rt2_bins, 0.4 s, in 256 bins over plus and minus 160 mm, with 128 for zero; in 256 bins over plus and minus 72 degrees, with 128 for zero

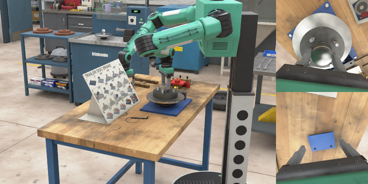R 588 -286 37, 1 1 -100, 100 -9 1, 104. L 330 1 130, 1 0 -100, 36 -93 0, 59. Base. Camera 489 2236 806, 0 -95 -30, -100 0 0

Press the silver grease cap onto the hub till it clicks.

0 128 128 128 128 128 128 14 128 128 124 128 128 128 142 128 128 128
